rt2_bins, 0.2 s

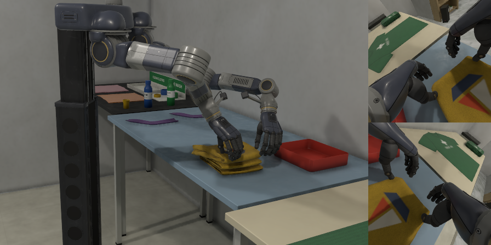R 470 -77 87, 4 20 -98, 84 -54 -8, 45, tips 15 17 124, 21 76 125, 4 76 125, -12 76 121, -27 79 109. L 580 -3 85, -24 0 -97, -34 94 8, 45, tips 15 -17 124, 21 -77 126, 4 -76 125, -12 -77 122, -28 -79 109. Base. Camera 480 -1511 564, -12 96 -25, 99 13 2

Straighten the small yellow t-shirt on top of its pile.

0 128 130 130 120 123 128 135 128 128 128 128 128 128 128 128 128 128 128 128 128 128 128 126 128 131 119 121 128 136 128 128 128 128 128 128 128 128 128 128 128 128 128 128 128 128 128 128
